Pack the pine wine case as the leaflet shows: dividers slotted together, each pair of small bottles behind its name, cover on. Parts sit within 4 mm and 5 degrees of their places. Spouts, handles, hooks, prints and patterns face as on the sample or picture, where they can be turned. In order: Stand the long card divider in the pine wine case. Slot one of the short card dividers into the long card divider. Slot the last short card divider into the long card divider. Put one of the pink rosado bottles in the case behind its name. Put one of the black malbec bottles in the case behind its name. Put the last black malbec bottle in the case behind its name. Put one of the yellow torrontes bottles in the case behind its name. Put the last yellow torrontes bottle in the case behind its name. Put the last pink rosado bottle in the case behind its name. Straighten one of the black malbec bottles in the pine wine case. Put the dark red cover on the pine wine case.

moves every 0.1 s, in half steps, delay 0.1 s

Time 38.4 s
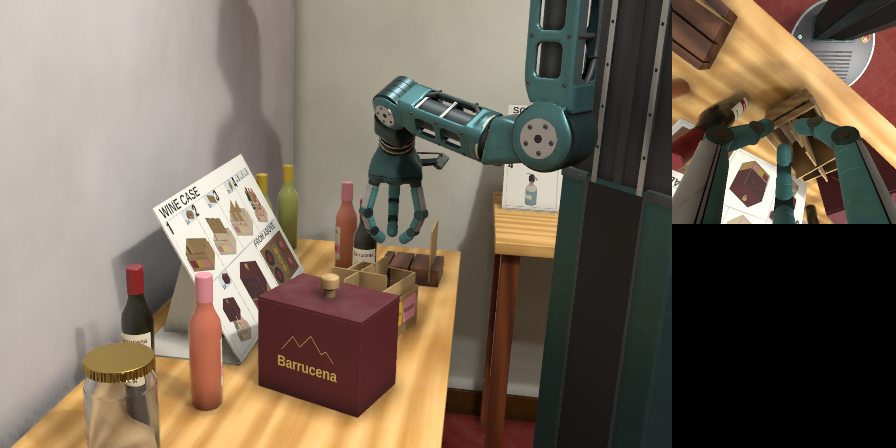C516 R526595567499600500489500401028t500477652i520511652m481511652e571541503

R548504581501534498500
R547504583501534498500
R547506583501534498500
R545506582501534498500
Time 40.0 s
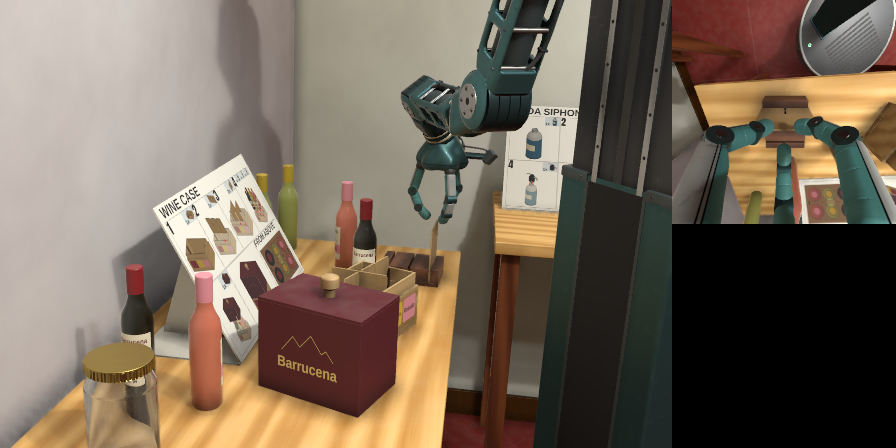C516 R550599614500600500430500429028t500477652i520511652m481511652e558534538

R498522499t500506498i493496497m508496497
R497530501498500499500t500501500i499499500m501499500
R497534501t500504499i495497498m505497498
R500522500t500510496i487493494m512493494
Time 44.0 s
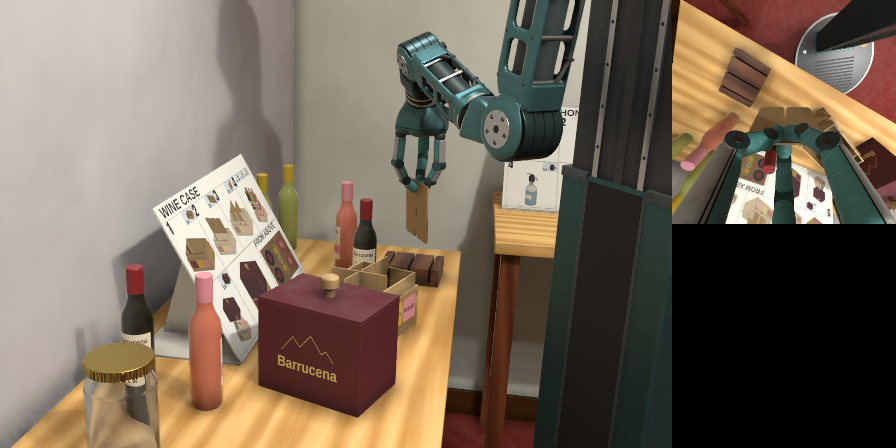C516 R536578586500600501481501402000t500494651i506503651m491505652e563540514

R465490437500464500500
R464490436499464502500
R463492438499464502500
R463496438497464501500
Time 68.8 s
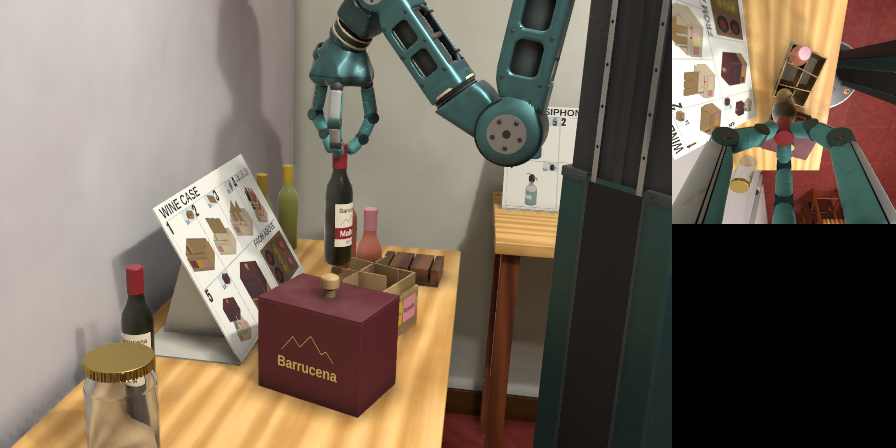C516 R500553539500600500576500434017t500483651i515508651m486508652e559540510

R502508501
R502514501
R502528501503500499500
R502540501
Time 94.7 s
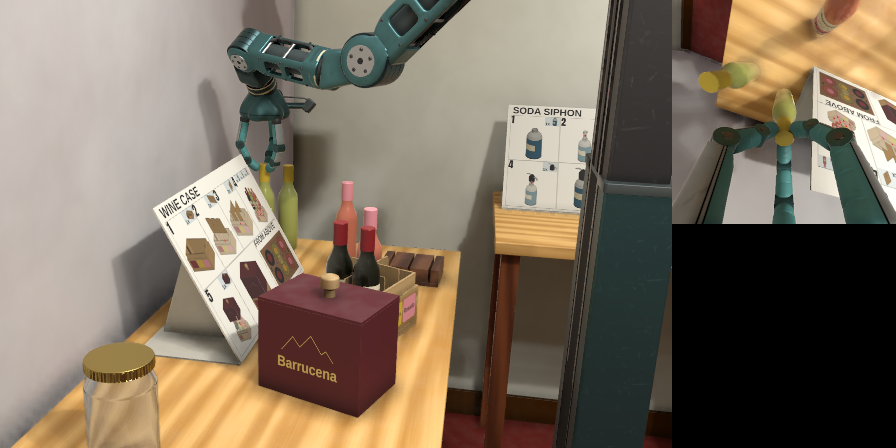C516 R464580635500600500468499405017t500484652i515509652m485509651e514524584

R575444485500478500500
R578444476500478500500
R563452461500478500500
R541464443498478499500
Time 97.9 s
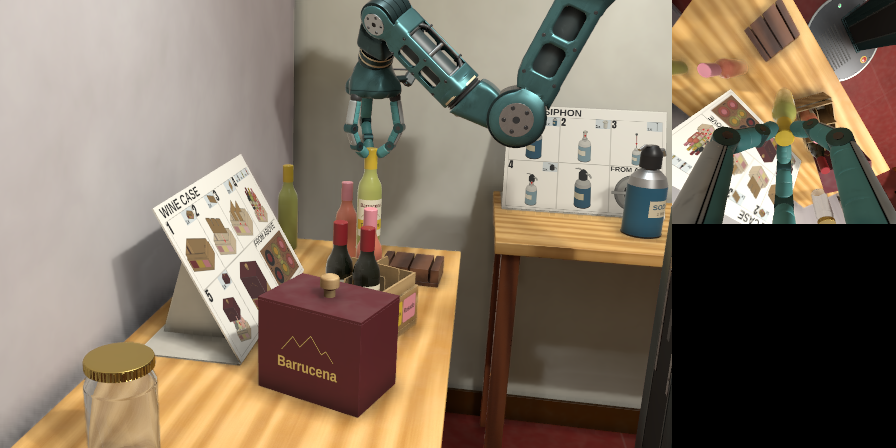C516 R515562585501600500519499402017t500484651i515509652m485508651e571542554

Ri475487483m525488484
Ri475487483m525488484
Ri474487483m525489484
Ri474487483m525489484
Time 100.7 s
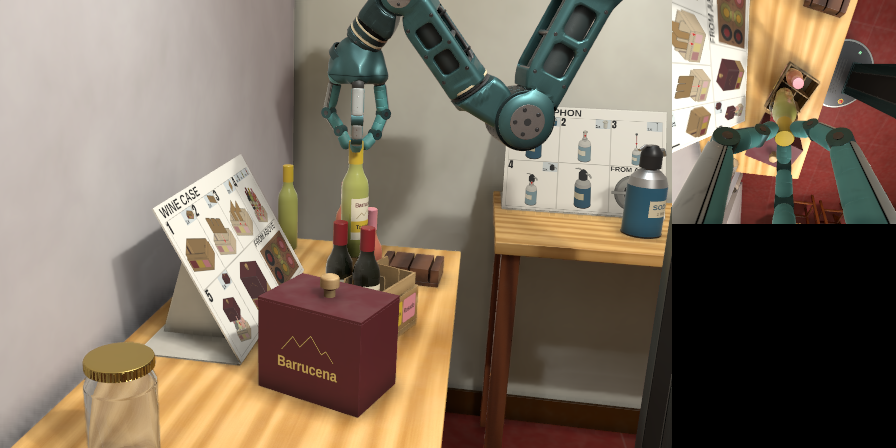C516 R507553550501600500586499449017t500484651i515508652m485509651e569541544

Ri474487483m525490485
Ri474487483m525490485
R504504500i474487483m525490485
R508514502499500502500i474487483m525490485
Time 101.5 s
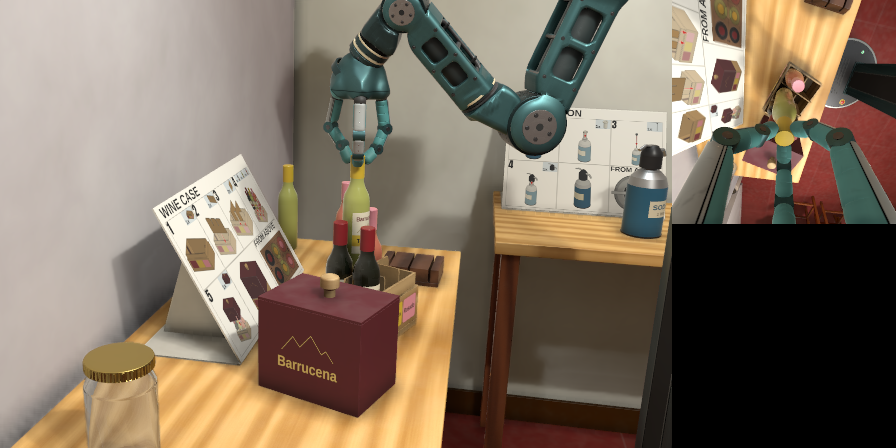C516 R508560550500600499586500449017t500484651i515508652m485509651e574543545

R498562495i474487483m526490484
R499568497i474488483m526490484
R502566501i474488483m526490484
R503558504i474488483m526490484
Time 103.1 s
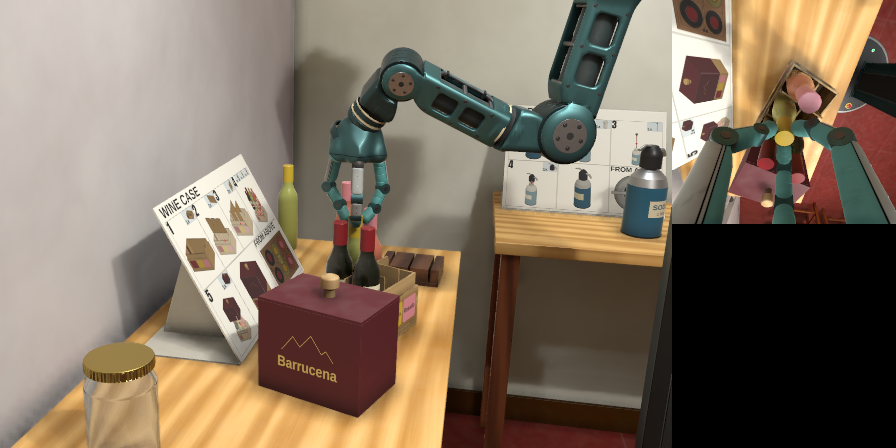C516 R508583550500600499586500449021t500482652i516510652m483510652e585546545

Rt500498500m498501500
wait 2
Rt500499500i501501500
R500498500t500498500m499501500
R500492500i502501500
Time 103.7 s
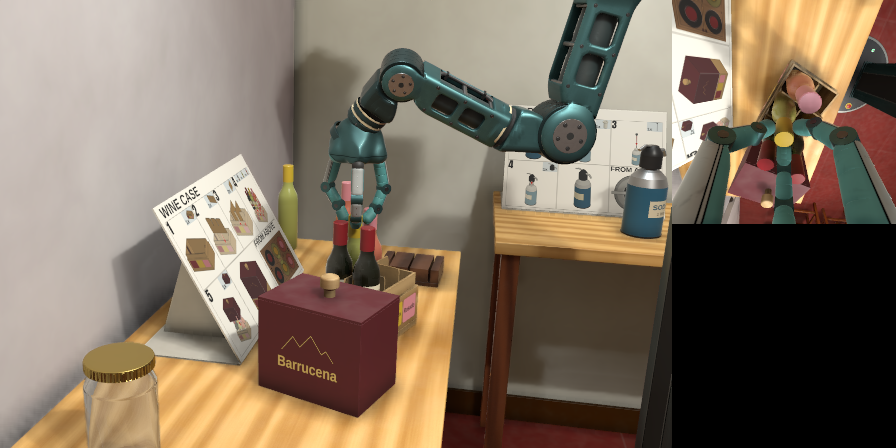C516 R508584550500600499586500449026t500479652i518511652m482511652e586546545

R500484500
R500470500
R500456500t500499500
R499456502500502500500
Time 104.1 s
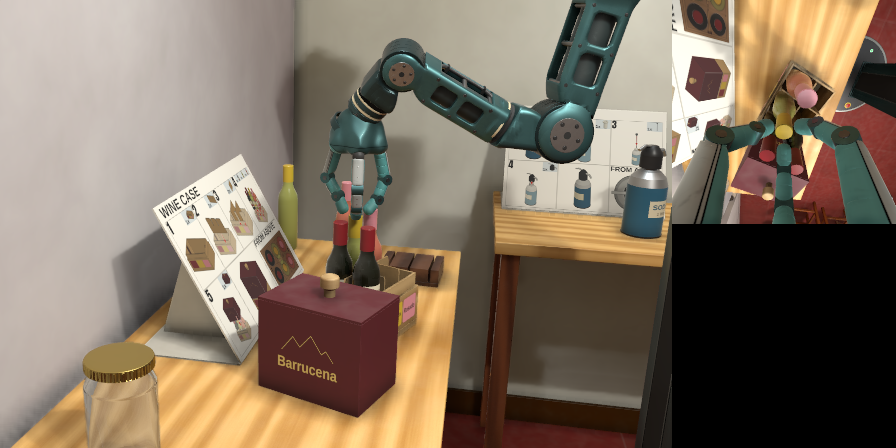C516 R508579550500600499586500449029t500478652i520512652m481511652e584546545

R500462504
R501478512503504499500
R501494516503508499500
R502504514500508500500
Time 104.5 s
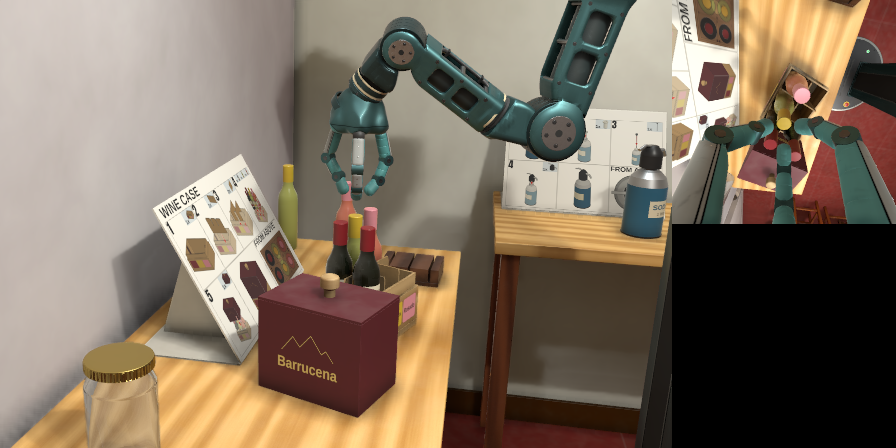C516 R508572552500600500585501447029t500477652i520512652m481511652e581545545

R501508512500506500500
R501506507
hold
hold
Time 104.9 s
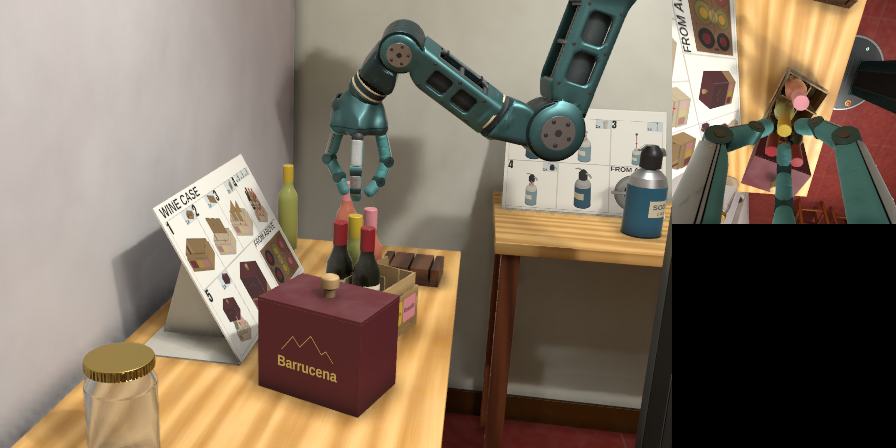C516 R508573554500600500583500444029t500477652i520512652m481511652e581545546

hold
B505500493
B513500481
R496502503 B523499465
B533499452
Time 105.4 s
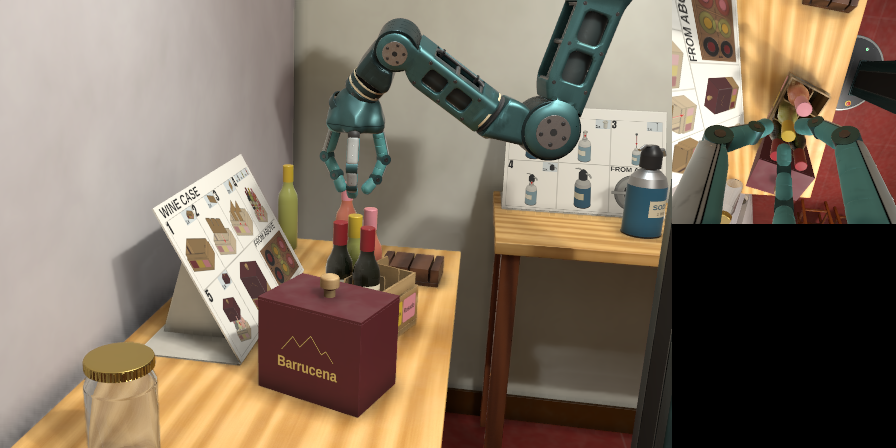C516 R506573558499600501580501441029t500477652i520512652m481511652e579545547

R493504505 B541498442
B545497434
R498500504498502499500 B548497430
R503498504 B549497430
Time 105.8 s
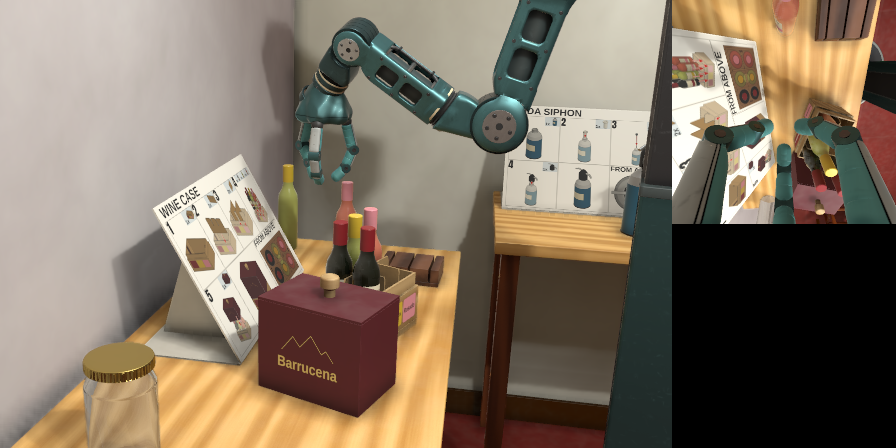C516 R492573586500600501568500426029t500477652i520512652m481511652e565545559

R504500502500500500500 B548497432
R502500501 B543497436
B538498445
B530498457
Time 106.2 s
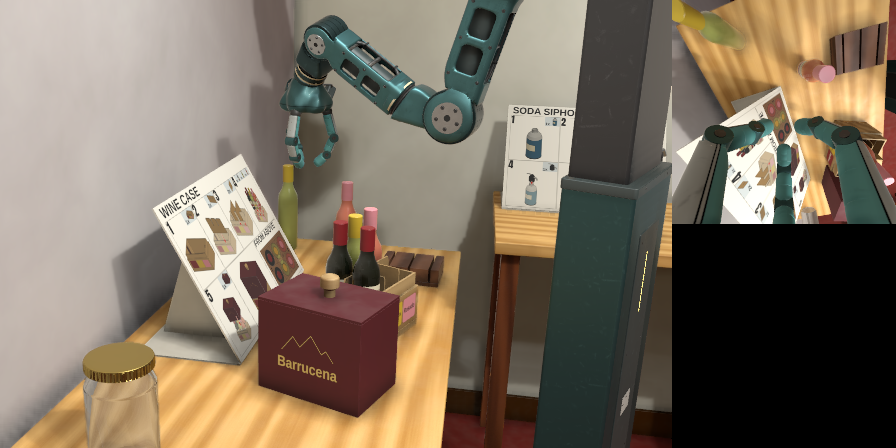C516 R484573617500600500551500414029t500477652i520512652m481511652e549545577

B521499470
R503498495 B511499485
hold
hold
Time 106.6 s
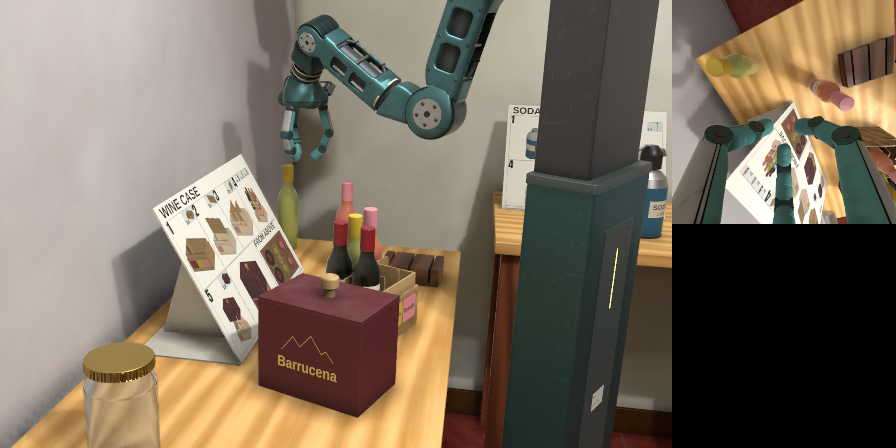C516 R482574630500600500544500410029t500477652i520512652m481511652e543545586

hold
hold
hold
R496502507500506500500t500498500i502501500m497501500 B500500500
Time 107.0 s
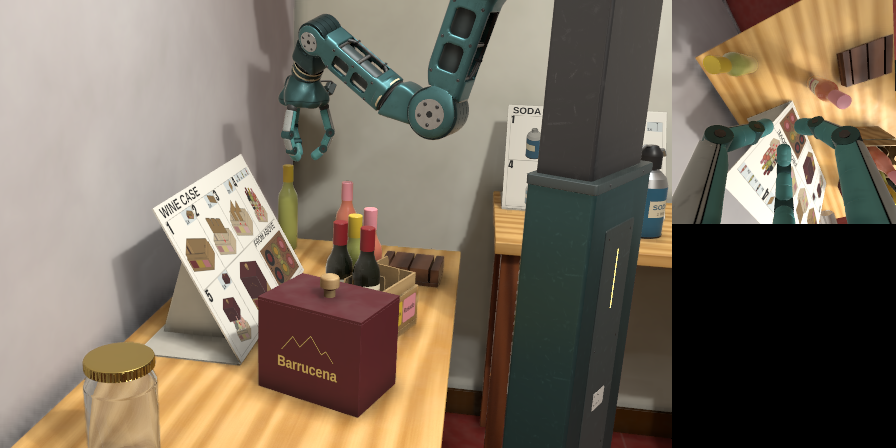C516 R483573629500600500544500410029t500477652i520512652m481511652e543545586

R497502510500514500500
R496502516500526500500
R494504524500538500500
R489508533500548500500
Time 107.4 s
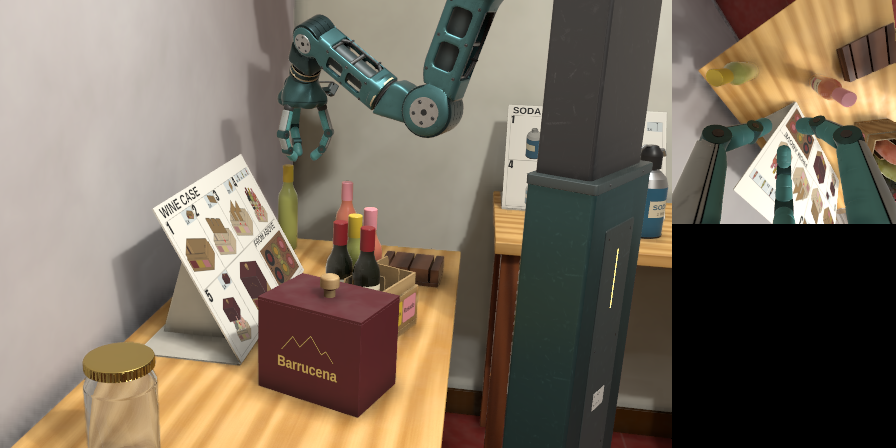C516 R482574632500600500531500405034t500475652i522513652m478513652e541545587

R488508541500556500500
R487508543500560500500
R488508541500562500500
R488508541501562498500
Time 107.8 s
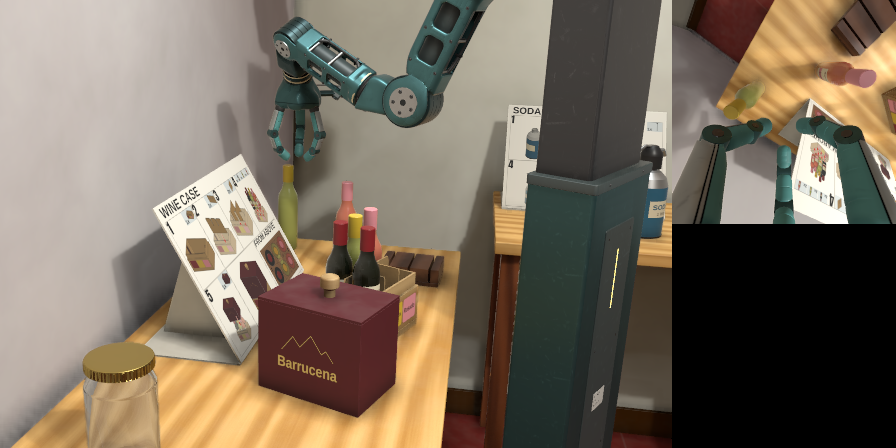C516 R479576640500600500488500401034t500475652i522513652m478513652e533541592

R488508541501560498500
R488508541500560500500
R488508541500560500500
R488508541500560500500
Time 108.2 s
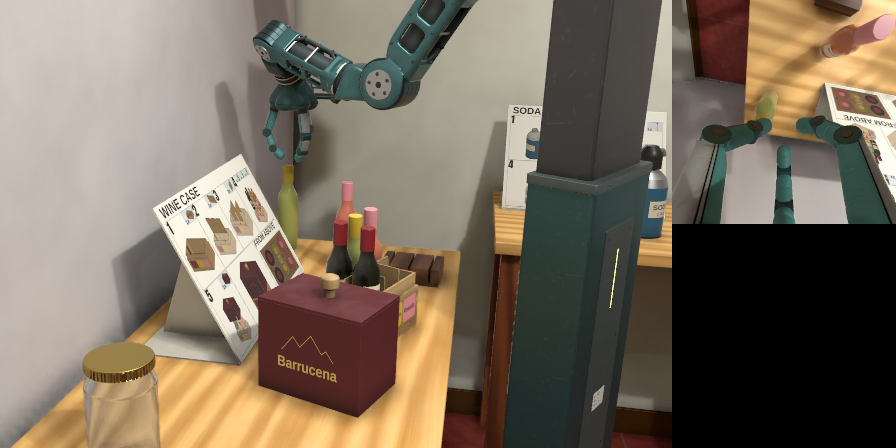C516 R477578649500600499444500417034t500475652i522513652m478513652e523535600

R487506538502556501500
R490506531502546501500
R492504523500536500500
R495502518500526500500
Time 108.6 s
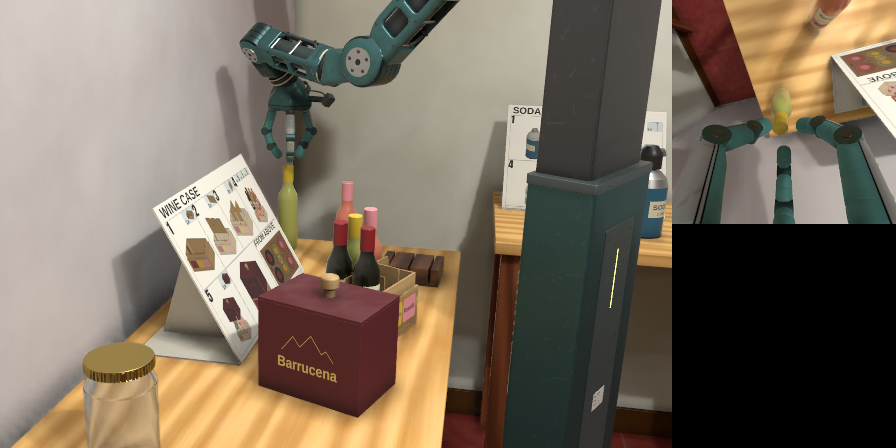C516 R474579657500600500417500444034t500475652i522513652m478513652e514526609

R497502510500516500500
R498502504
hold
R500498500
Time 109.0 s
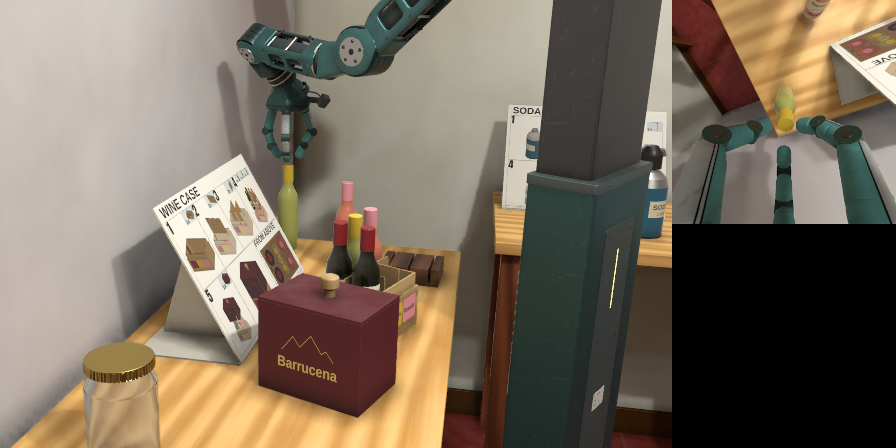C516 R473580659500600500412500453034t500475652i522513652m478513652e511522612

hold
hold
hold
R501512498500514500500
R502524496500528500500
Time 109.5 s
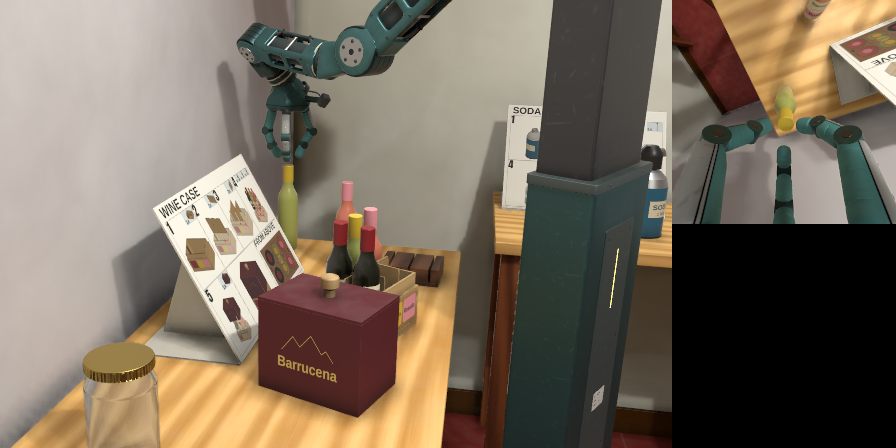C516 R474579659500600500412500453034t500475652i522513652m478513652e512522612

R499532497500532500500
R498534499500530500500
R500522500500518500500
hold
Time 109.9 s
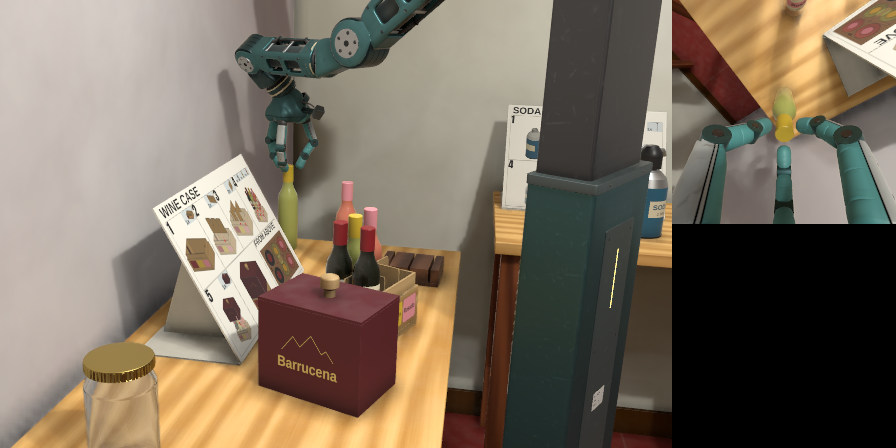C516 R474586658501600500404500473034t500475652i522513652m478513652e509518615

hold
hold
Rt500502500i498499500m501499500
Rt500507500i493496500m506496500
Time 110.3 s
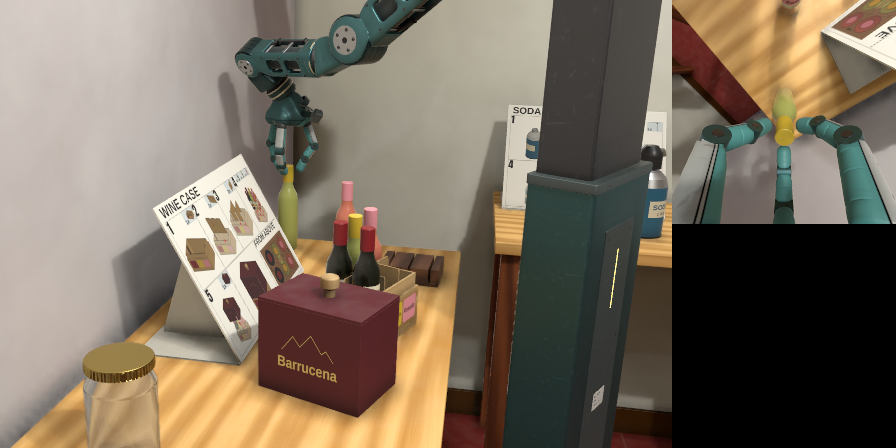C516 R474587658500600500403500476034t500475652i522513652m478513652e509517616

Rt500504500i498499500m502499500
Rt500505498i492496497m507496497
Rt500501500i499499500m501500500
Rt500503501i497498501m502499501
Rt500497501i502501501
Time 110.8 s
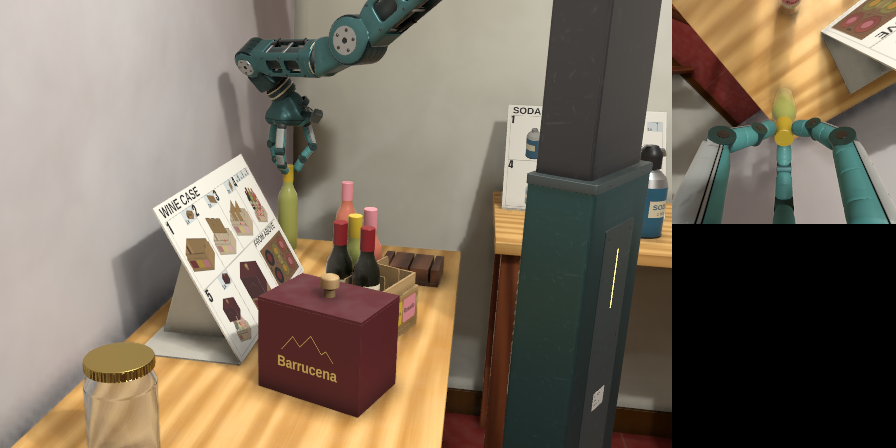C516 R474587658500600500403500476022t500481651i516509651m483510651e509517616

Rm503499501
Rm504498500
Rt500508497i490494496m507496496
Rt500517494i480489490m516491490
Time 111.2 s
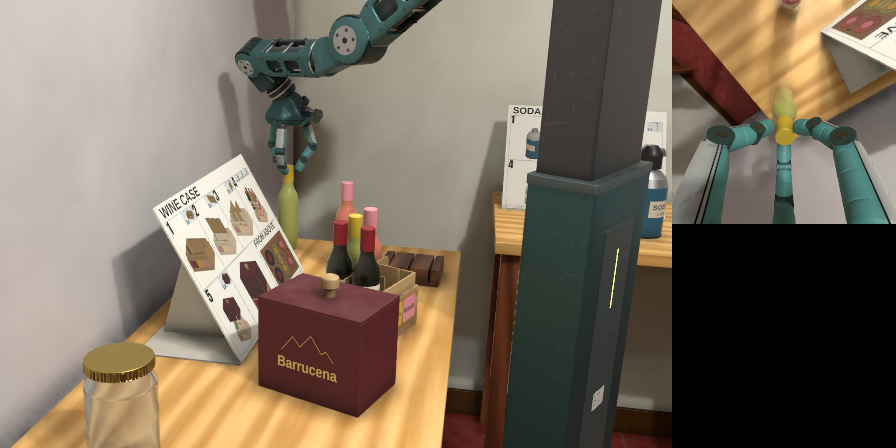C516 R474587658500600500403500476024t500478652i518511652m485509653e509517616

Rt500523489i472484482m523487483
Rt500520490m523487484
R500498500500492500500
R500498500500480500500
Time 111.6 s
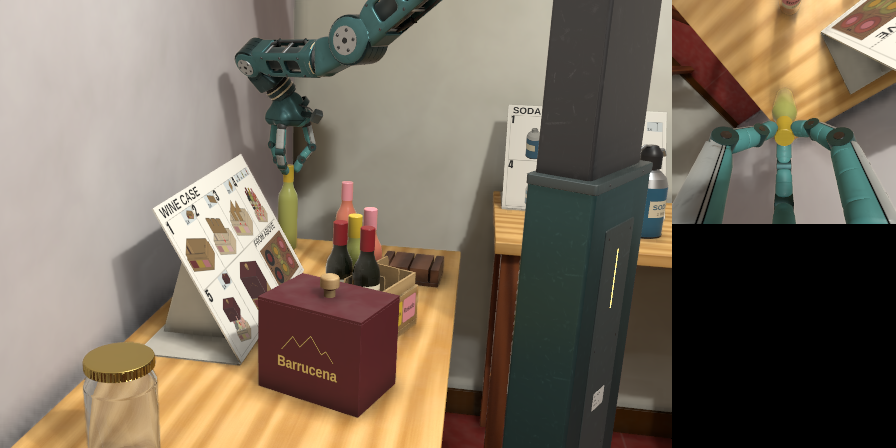C516 R474587658501600500403500475017t500483651i515509652m487508651e509517616

R500498500500462500500
R500498500500444500500
R500498500502434501500
R501498498502432501500
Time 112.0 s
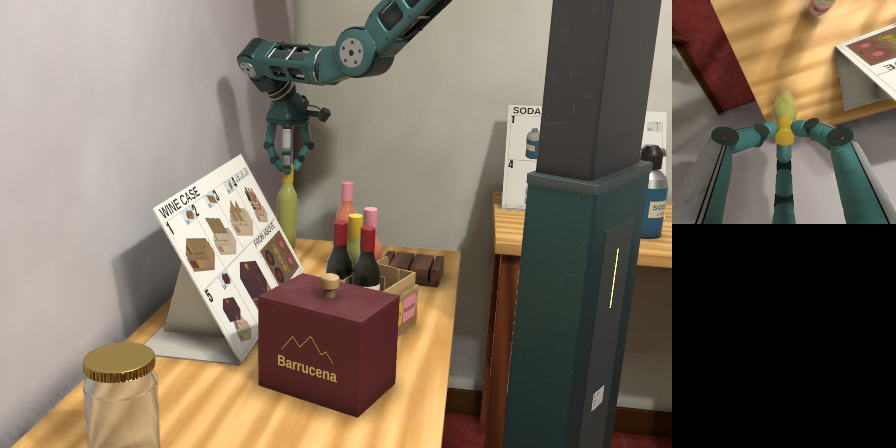C516 R473587659501600500417500444017t500483651i515509652m487508651e512522612

R503500499500432500500
R502500501500434500500
R500498500500434500500
R500498500500432500500
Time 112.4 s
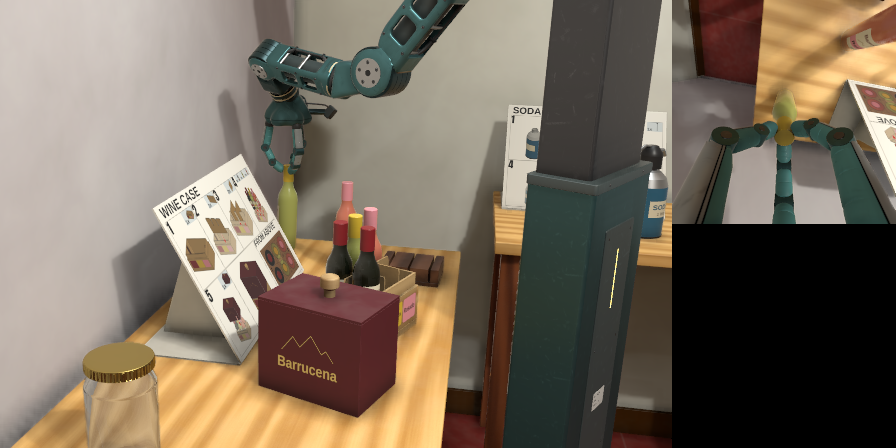C516 R474587659501600500455500411017t500483651i515509652m487508651e519530606

R501500498500432500500
R503500499500434500500
R503498499499434502500
R500498500499438502500
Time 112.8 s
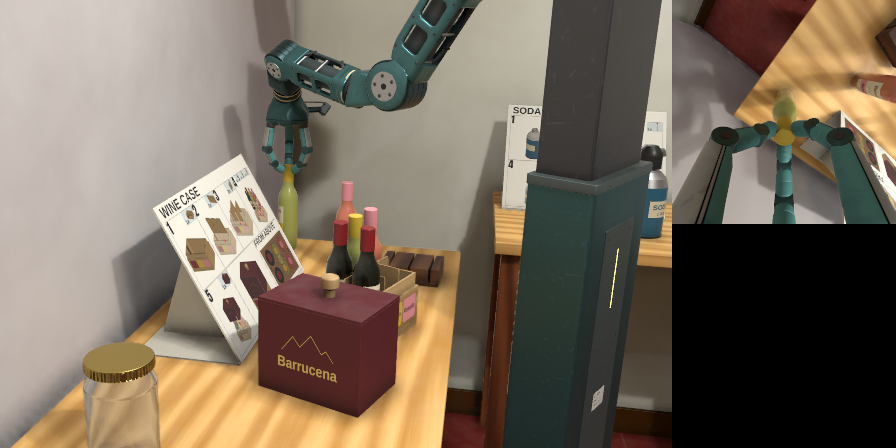C516 R474587658501600500505500400017t500483651i515509652m487508651e526536602

R500500500502454501500i473486482m522488485
R502500501502472501500i473486482m522488485
R500498500500488500500i473486482m522488485
Ri473486482m522488485
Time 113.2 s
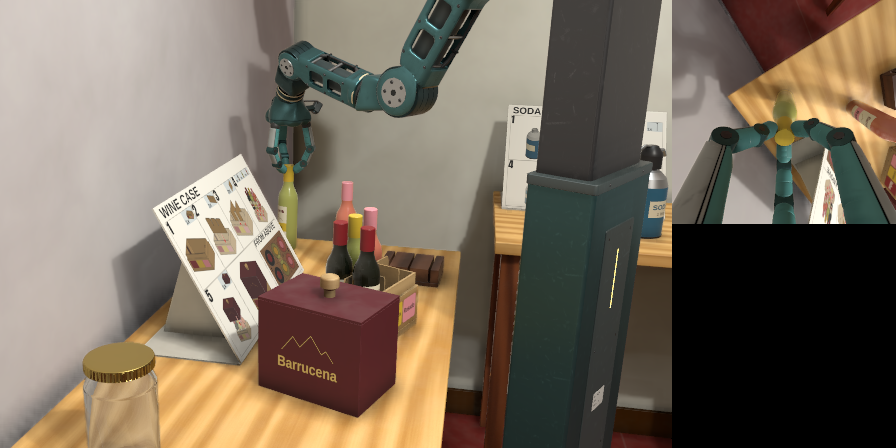C516 R474587659500600500535500406017t500483651i515509652m487508651e531538601

Ri473486482m522488485
Ri473486482m522489485
Ri473487482m522489485
Ri473487482m522489485
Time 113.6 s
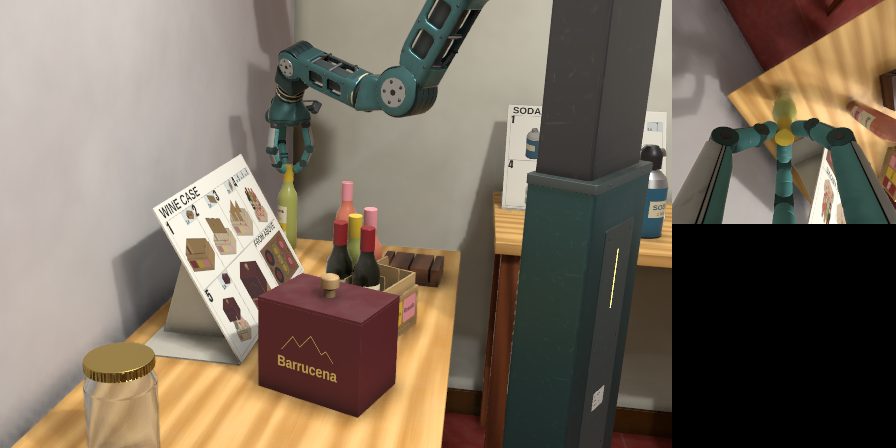C516 R473587659500600500535500406017t500483651i515509652m487508651e531538601

R503498499i473487483m522489486
Ri473487483m522489486
R501498498t500520489i473487482m522489486
Ri473487482m522489486
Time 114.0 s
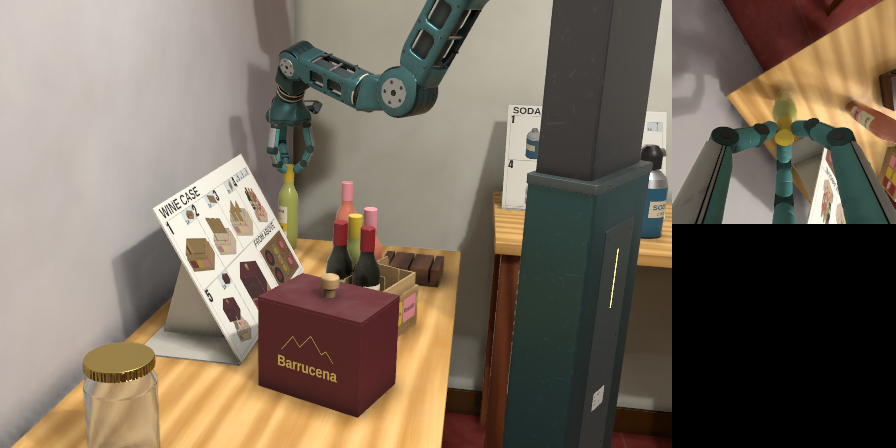C516 R474587658500600500535500406017t500483651i515509652m487508651e531538601

Ri472487482m522489486
Ri472487482m522489486
Rt500510496i485493493m512494494
Rt500500501i499500500m501500500
Rt500499500i501500500m499500500
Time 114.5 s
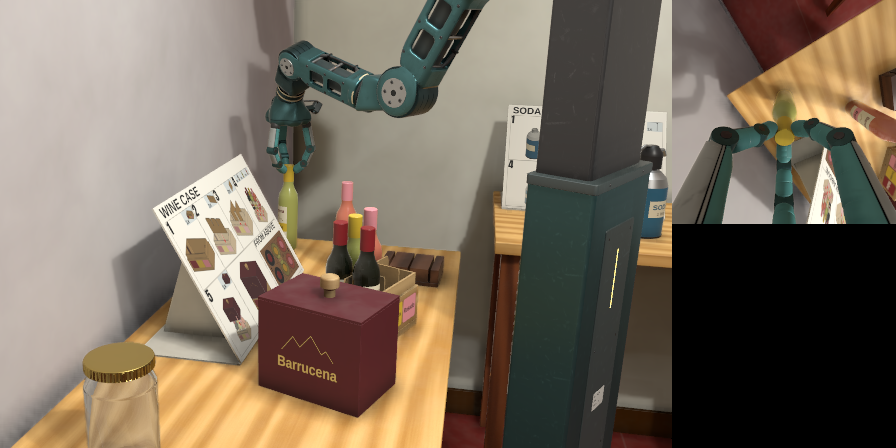C516 R474587658500600500535500406018t500482652i516509652m487508651e531538601

Rt500499499i501501499m499501499
Rt500498499i501501499m499501499
Rt500498499i502501499m498501499
Rt500493500i506503500m492504500
Rt500494501m493504501
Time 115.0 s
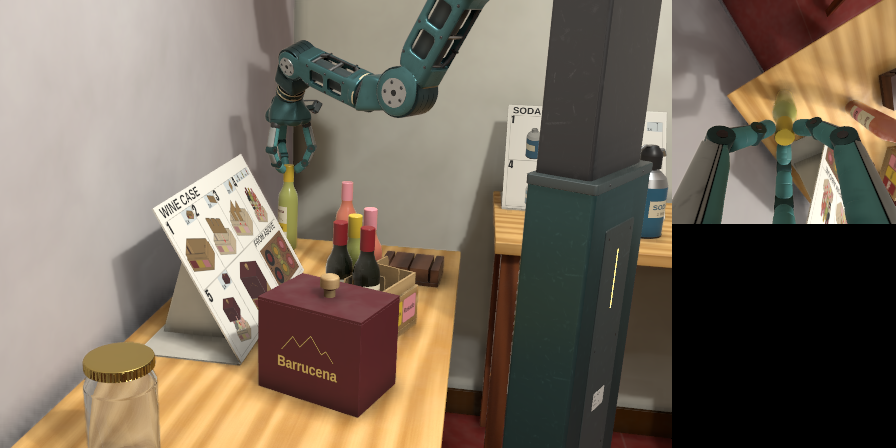C516 R474587658500600500535500406024t500479651i519511652m484509651e531538601

Rt500495501
Rm497502501
R500500500500504500500
R500500500500512500500
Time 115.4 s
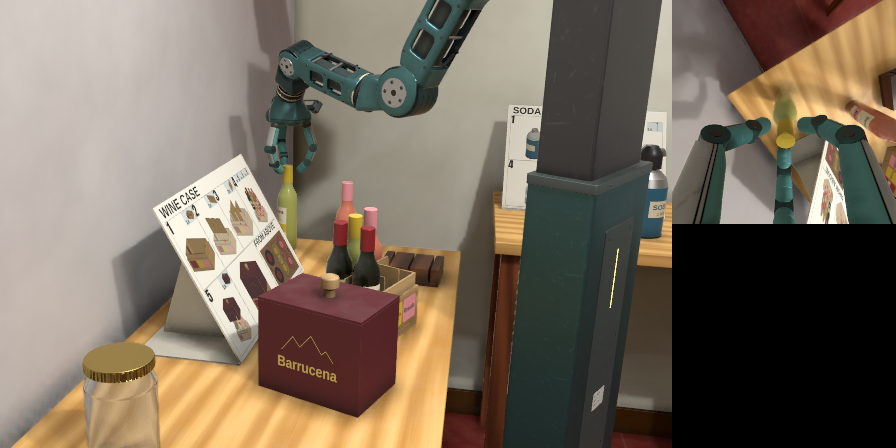C516 R474587658500600500534500406037t500473652i523514652m477513652e531538601

R500500500500526500500
R500500500500546500500
R500500500500558500500
R499498502500562500500
